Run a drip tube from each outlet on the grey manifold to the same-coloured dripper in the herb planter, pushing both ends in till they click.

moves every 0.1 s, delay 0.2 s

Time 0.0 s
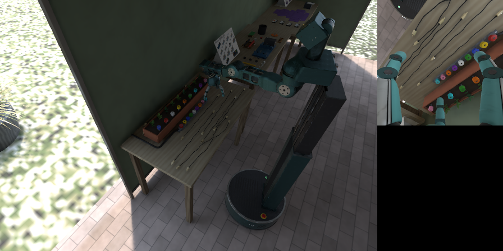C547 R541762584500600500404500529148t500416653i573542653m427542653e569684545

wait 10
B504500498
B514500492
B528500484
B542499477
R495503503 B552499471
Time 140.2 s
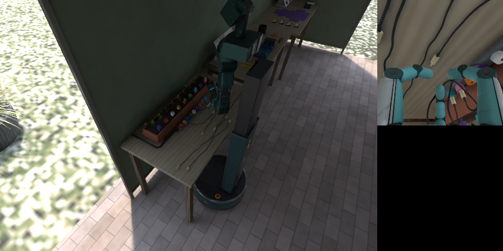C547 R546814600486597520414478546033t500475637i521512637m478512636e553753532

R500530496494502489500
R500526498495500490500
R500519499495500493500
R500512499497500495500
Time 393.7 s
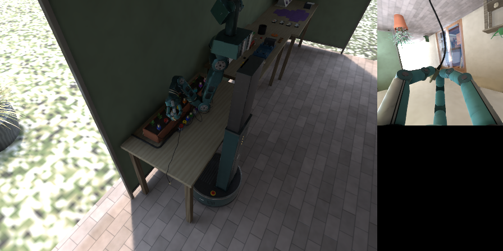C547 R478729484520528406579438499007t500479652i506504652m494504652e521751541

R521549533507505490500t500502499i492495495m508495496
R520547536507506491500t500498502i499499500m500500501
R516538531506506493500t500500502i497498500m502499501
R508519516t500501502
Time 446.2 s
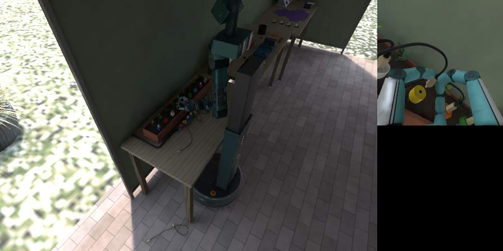C547 R473787591416501554552474581006t500480638i504502635m492505635e548750519

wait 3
R500506501501500502500
R501512501502500503500
R501512501
R500508500501500500500
R499506500
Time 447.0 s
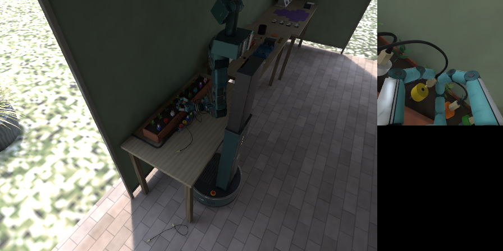C547 R473790591416497554552473581006t500480638i504502635m492505635e547751521

R500507499
R500509500
R500511501
R499514501
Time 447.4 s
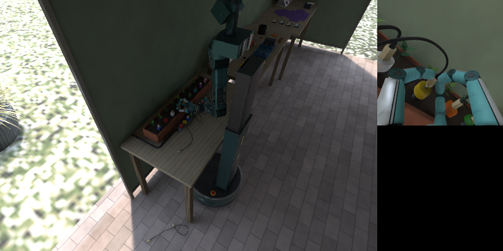C547 R473792591416497554552473581006t500480638i504502635m492505635e547751523

R499515501
R500516501
R500513501t500529478i477487472m523487474
R499513500
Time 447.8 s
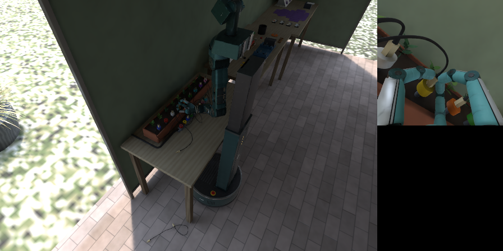C547 R473794591416496553552473581006t500480638i504502635m492505635e546751525

hold
R499513500
hold
R499512500
R499507500
R499502500t500527480
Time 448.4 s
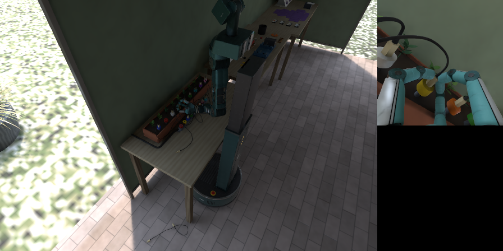C547 R473794592416496553553474581006t500480639i504502635m492504635e546752526

R499501500t500524483i484491481m517490481
R500501500t500512492i498499494m504498494
Rt500504497i510506500m494503500
Rt500503498i512507502m492505502
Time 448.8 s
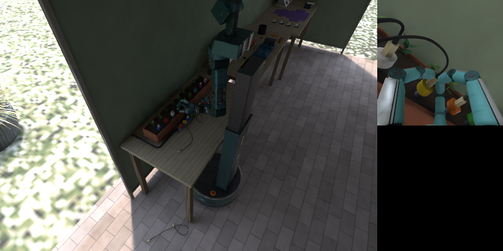C547 R473794591416497554552474581006t500480639i504502635m492505635e546752524

Ri512507503m492505503
Rt500504498i509505503m494504502
Ri506504501m498501500
Rt500501498i506504501m497502500
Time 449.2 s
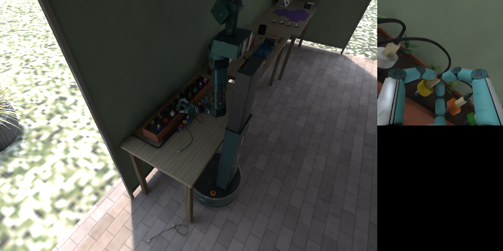C547 R473794591416497554552473581018t500481638i514508636m486508636e546751524

R502499500t500498498i502501500m495503500
R503498499t500497497
R503498499i498499499m496502500
Rt500498500m499500500
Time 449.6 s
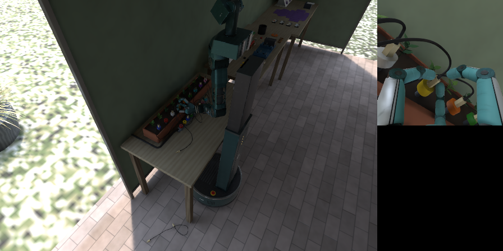C547 R473794591416498554552473581026t500480637i521512637m483510636e546751524

Rm501499500
Rt500500502
hold
hold
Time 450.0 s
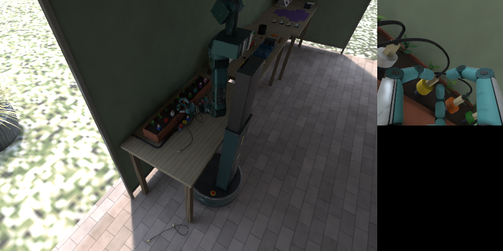C547 R474793591416497554552473581029t500478635i519511636m480512637e546751523

hold
R504498497t500498500i502501500m498501500
R509495494t500497500i503501500
R513492491t500495500i504503500m496502500
R516490490t500498500i502501500m498501500
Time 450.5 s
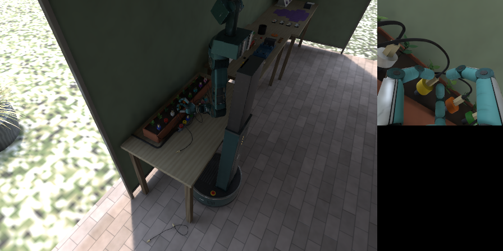C547 R475793591416497554552473581028t500478637i519511636m481511637e546751522

R518489489t500494500i506503500m494503500
R518488489501499500500t500498500i502501500m498501500
R512488488506496499500t500494501i506503501m494503501
R505487489511491498500t500493504i507504505m493504505
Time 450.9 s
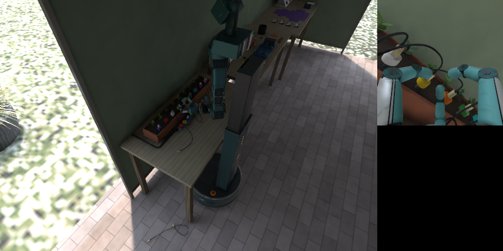C547 R481789586416498554552473581037t500473637i523513636m477513637e543749515

R498486488516486497500
R495485486520483495500i504502504
R493487483522481495500t500499501
R492489482522480495500
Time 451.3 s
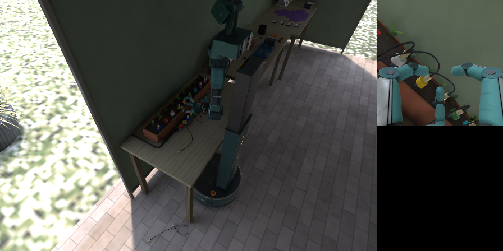C547 R484784581410494543542460582053t500466640i530517640m470517640e539748513

R492491482521480494500
R493492482521480494500
R494494481521480494500
R495495481520479494500
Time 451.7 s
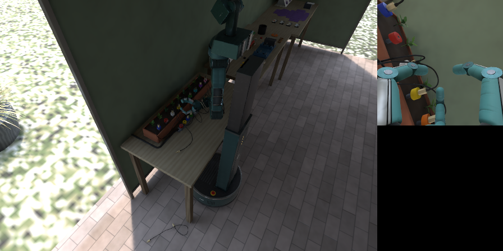C547 R480779573401493513515433573056t500465641i532518642m469518642e542749515

R495497481520479494500
R495498481520479494500
R495499480520479494500
R495499481520479494500
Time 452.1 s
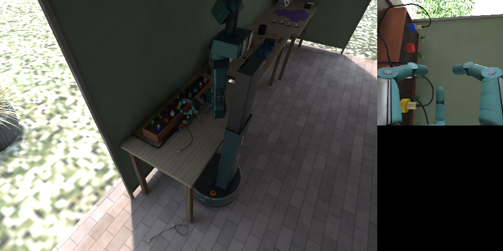C547 R478777564402502483489414550056t500465641i532518642m469518642e546750519

R495500481520479494500
R495501482520479494500
R495501481520479495500
R494502481520479495500
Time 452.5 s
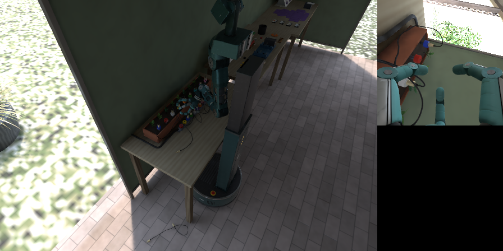C547 R476777555412520457470406517056t500465641i532518642m469518642e550751523

R492503480521480496500
R491504479521480496500
R490506477521480496500
R488508475521480497500i499499498m501499498
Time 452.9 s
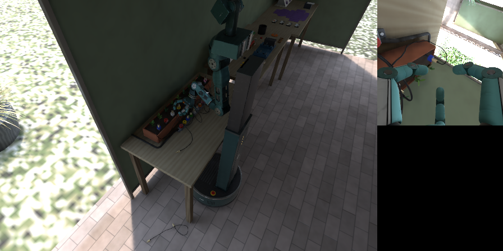C547 R474779546430542442464409478056t500465641i532518642m469518642e553752530

R487511471521480498500
R487513468521479498500t500502497i498499497m502499497
R488516464521479498500t500503498i497498499m503498499
R490519461521479498500t500508496i490494497m509495497
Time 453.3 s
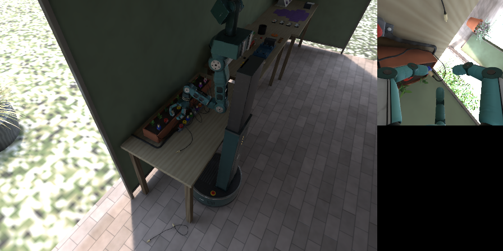C547 R469783536450563441472423442054t500465641i531518640m470518640e552753538

R494522458520479498500t500503498i497498498m503498498
R497523457520478498500t500504499i493496496m507496496
R502524458520478499500t500496501i501500499m500500499
R505524459520478499500t500501500i499499500m501499500
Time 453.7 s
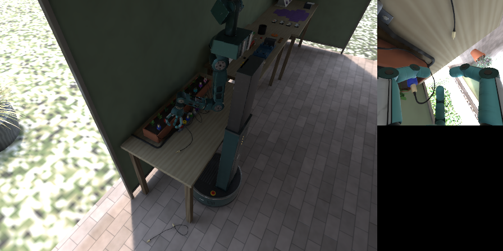C547 R466791520469581451491446416040t500471637i524514638m476514637e544753543

R509524462520479499500t500501499
R512524464520479499500t500503499i498499500m502499500
R515524468519480500500t500503499i498499499m502499499
R516522473518481500500t500506497i493496496m507496496
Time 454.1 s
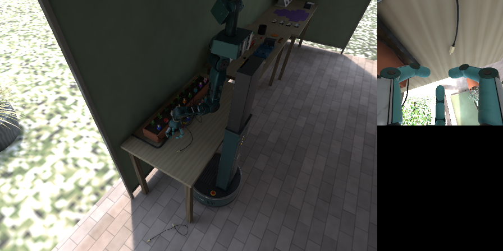C547 R468802504484594470519473406039t500470637i523513637m477513636e535753539

R514521481514485500500t500502500i499500500m501500500
R510518488509490500500t500503499i496498499m504498499
R505511495504495499500t500500501i503502502m497502502
R501504499t500500501
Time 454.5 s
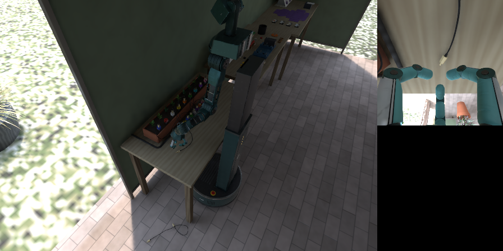C547 R474811493490599492544497410029t500475635i519511635m481511634e531752531

R500501501500500500500
hold
hold
R503513502500499500500
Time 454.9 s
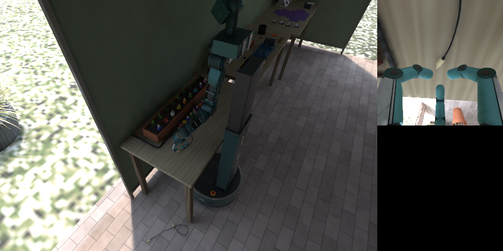C547 R475814492490599496548501412033t500475636i521512636m479512636e531752530

R505525503500498500500
R504529503
R502524502
R500518501
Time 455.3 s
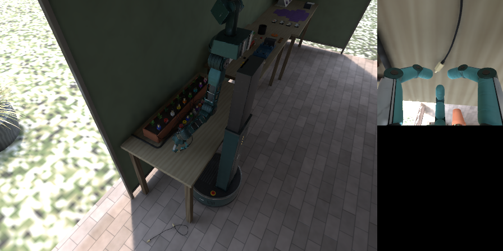C547 R476820492490599496549501413034t500475636i522513636m478513636e531752530

R500513500
R500508500
R500505500
R500502500
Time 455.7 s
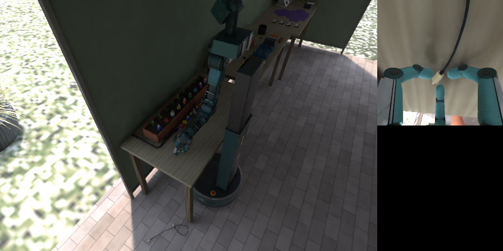C547 R476828493490599496549501413034t500475636i522513636m478513636e531752529

hold
hold
Rt500503500i498499500m502499500
Rt500506500i496498500m504498500
hold
